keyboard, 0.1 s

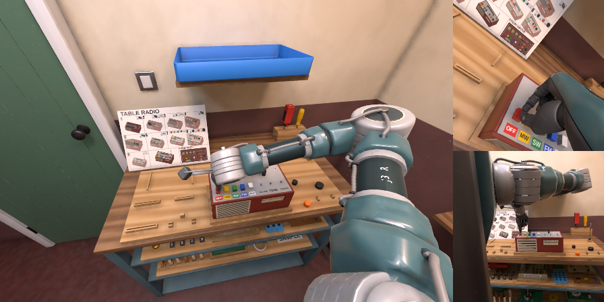R -29 469 371, 0 100 -1, -16 1 99, 0, tips 15 40 124, 16 55 125, 6 44 73, -10 40 66, -22 39 59. Base. Head -31 40. Camera 635, 0 64 77, 100 0 0

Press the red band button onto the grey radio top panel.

> f1 index 0 1 1
